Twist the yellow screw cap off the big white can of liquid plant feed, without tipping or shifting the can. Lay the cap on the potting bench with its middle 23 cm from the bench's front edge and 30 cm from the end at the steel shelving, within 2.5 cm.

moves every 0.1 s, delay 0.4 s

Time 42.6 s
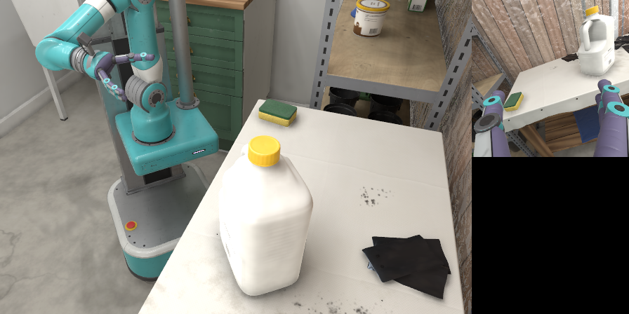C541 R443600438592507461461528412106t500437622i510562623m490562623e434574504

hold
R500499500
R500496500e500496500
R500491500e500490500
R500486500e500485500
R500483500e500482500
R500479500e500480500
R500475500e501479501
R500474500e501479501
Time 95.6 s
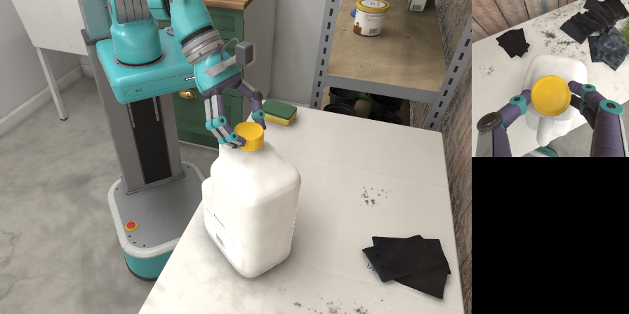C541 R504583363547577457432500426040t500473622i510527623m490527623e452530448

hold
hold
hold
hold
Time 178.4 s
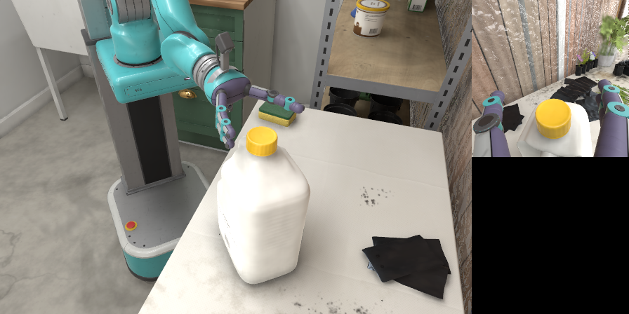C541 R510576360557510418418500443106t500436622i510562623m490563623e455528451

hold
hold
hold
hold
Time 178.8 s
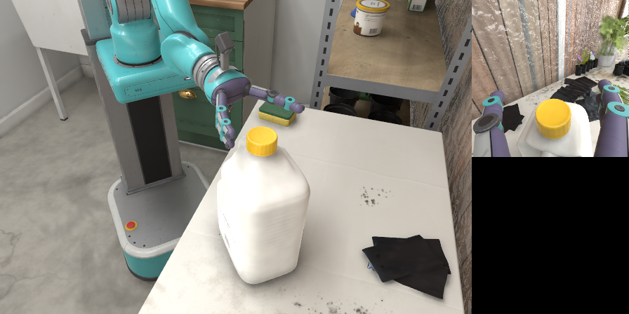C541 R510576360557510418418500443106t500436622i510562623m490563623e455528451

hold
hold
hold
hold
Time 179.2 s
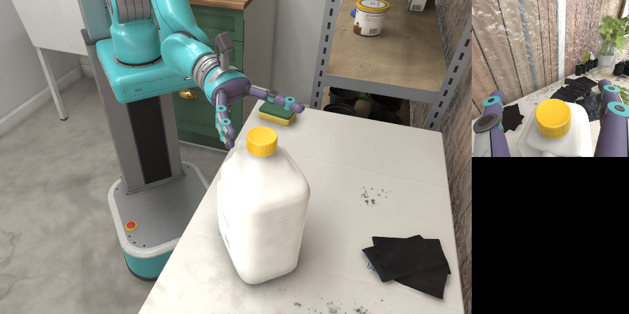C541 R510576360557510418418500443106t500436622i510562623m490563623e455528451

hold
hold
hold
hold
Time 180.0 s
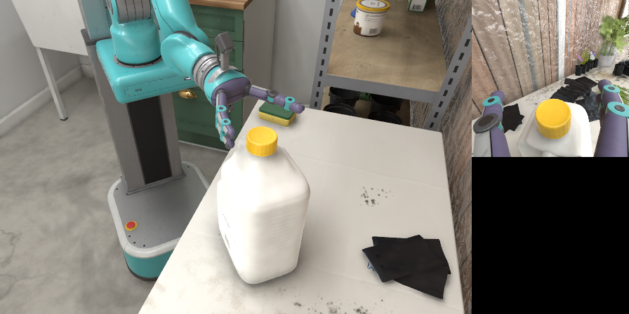C541 R510576360557510418418500443106t500436622i510562623m490563623e455528451

hold
hold
hold
hold
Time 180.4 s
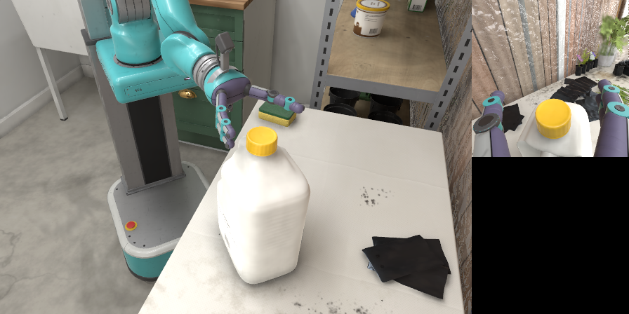C541 R510576360557510418418500443106t500436622i510562623m490563623e455528451

hold
hold
hold
hold
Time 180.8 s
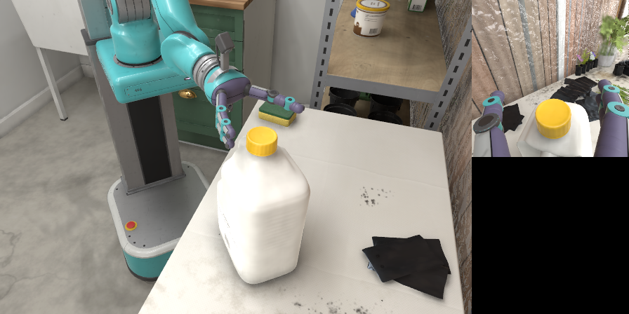C541 R510576360557510418418500443106t500436622i510562623m490563623e455528451

hold
hold
hold
hold
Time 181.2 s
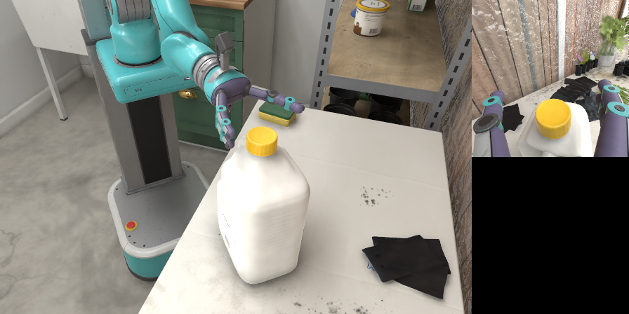C541 R510576360557510418418500443106t500436622i510562623m490563623e455528451

hold
hold
hold
R502505497t500502500i500499500m500498500
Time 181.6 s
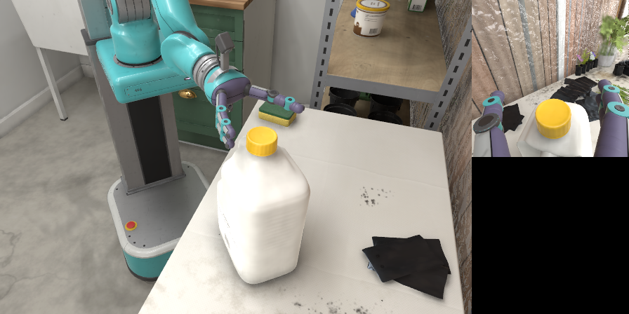C541 R510576360557510418418500443106t500436622i510562623m490563623e455528451

R505509493t500505500i500495500m500495500
R508512490t500505500m500495500
R509512489t500502500i500499500m500499500
R509510488t500509503i500495502m500494502
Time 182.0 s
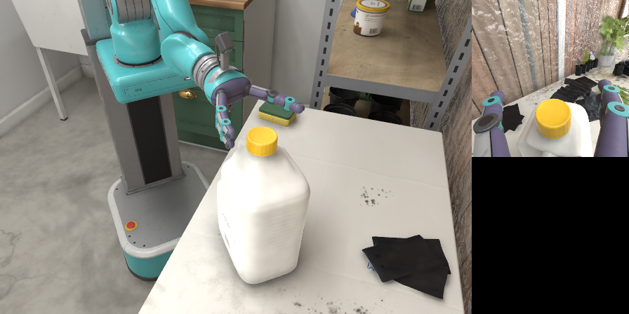C541 R510576360557510418418500443106t500436622i510562623m490563623e455528451

R509508487t500501500i500499500m500499500
R508506489t500507501i500494501m500494501
R506504491t500513502i500489502m500489502
R504502494t500497499i500502499m500502499
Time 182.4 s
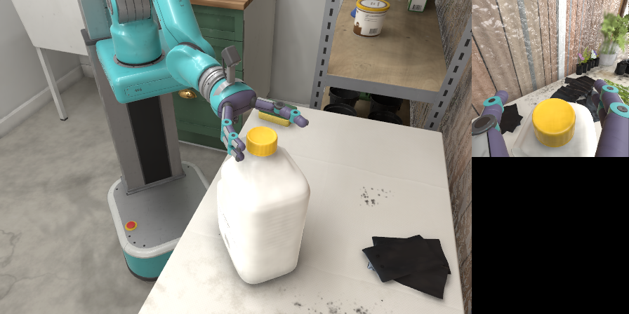C541 R513580356557510418418500443102t500441622i510558623m490558623e457533447

R502501496
hold
R500500499
hold
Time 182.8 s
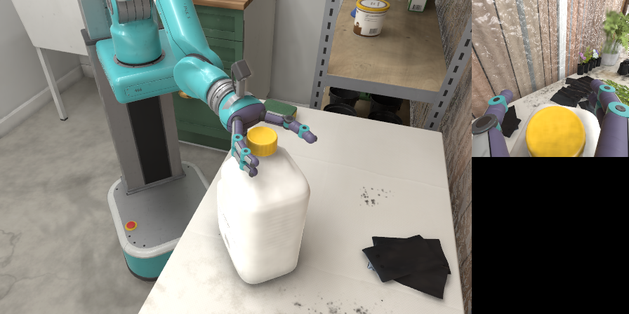C541 R516583351557510418418500443089t500449624i510552625m490552625e459538444

hold
hold
hold
hold
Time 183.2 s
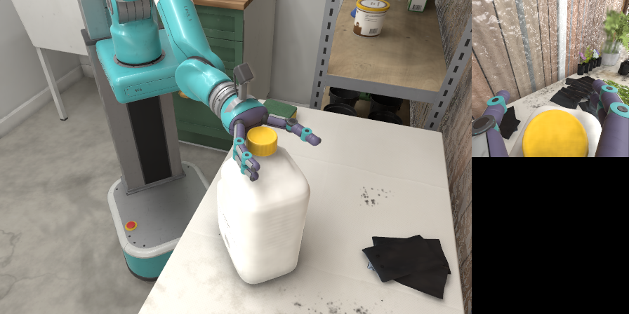C541 R517583350557510418418500443099t500442623i510557623m490556623e460539444

hold
hold
hold
hold
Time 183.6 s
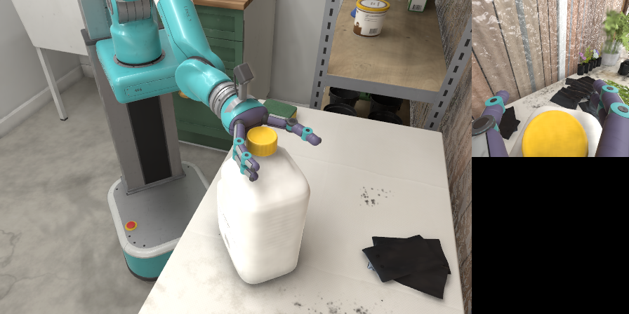C541 R517583350557510418418500443100t500442622i510557623m490556623e460539444

hold
hold
hold
hold
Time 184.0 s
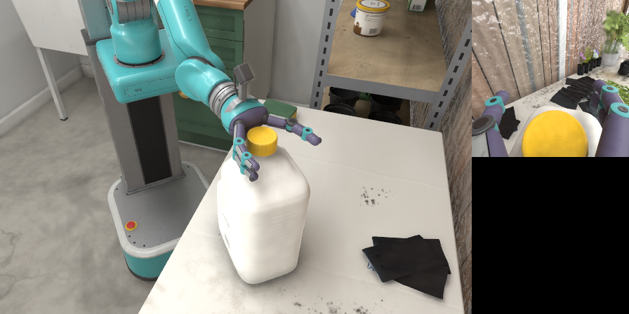C541 R517583350557510418418500443100t500442622i510557623m490556623e460539444

hold
hold
hold
hold
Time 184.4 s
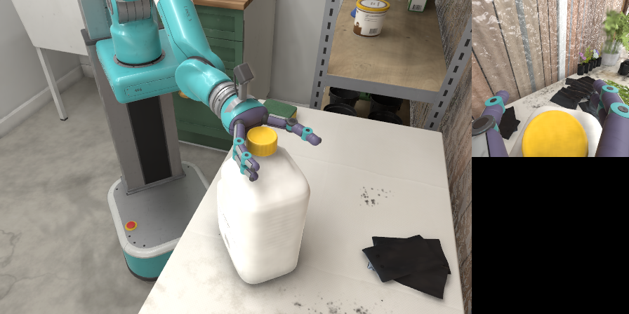C541 R517583350557510418418500443100t500442622i510557623m490556623e460539444

hold
hold
hold
hold
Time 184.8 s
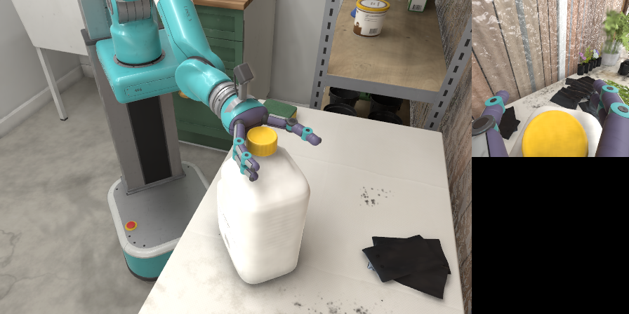C541 R517583350557510418418500443100t500442622i510557623m490556623e460539444

hold
hold
hold
hold
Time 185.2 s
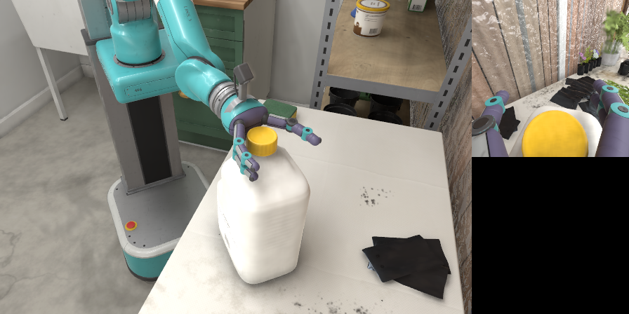C541 R517583350557510418418500443100t500442622i510557623m490556623e460539444

hold
hold
hold
Rt500507500i500493500m500492500
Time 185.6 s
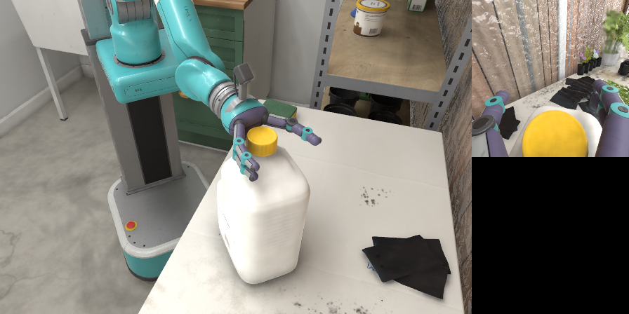C541 R517583350557510418418500443100t500442622i510557623m490556623e460539444

Rt500516503i500482503m500481503
Rt500528504i500478503m500478503
Rt500528502i500478501m500478501
Rt500531497i500478499m500478499
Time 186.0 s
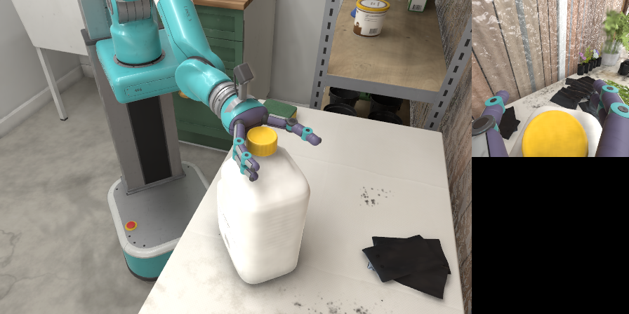C541 R517583350557510418418500443100t500442622i510557623m490556623e460539444

Rt500532491i500479497m500479497
Rt500531486i500479496m500479496
Rt500528482i500480494m500480494
Rt500524478i500481492m500481492
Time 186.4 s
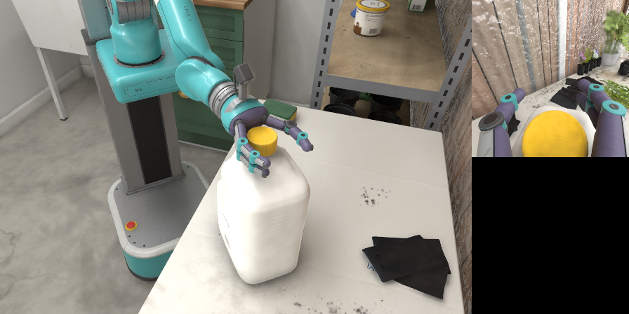C541 R517583350557510418418500443056t500466626i510536626m490536626e460539444

Rt500520478i500482491m500482491
Rt500517475i500483490m500482490
R500500502500501500500t500516474i500483489m500483489
Rt500515474i500484488m500484489
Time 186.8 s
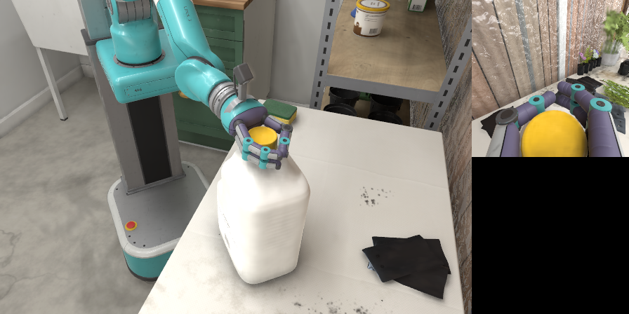C541 R517583350557510418418500443000t500503613i510512622m490512622e460539444

Rt500513474i500485488m500484489
Rt500511474i500486488m500485488
R500499502t500511476i500488488m500486488
hold
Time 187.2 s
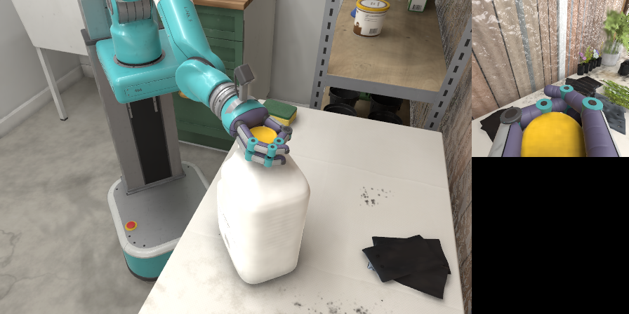C541 R517583350557511418418500443000t500511604i510498615m490502616e460539444

hold
R499501503
R499503502
hold
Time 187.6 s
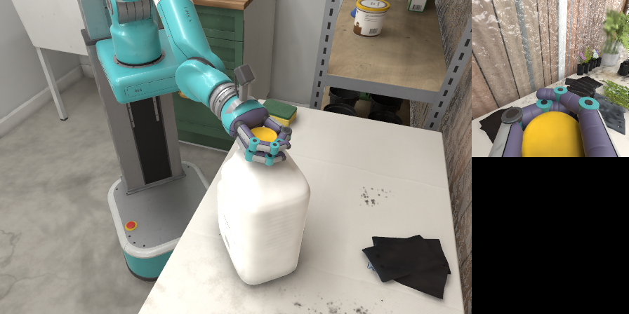C541 R517583349557511418418500443000t500512598i510492608m490497609e460539444

R500504503
hold
hold
hold
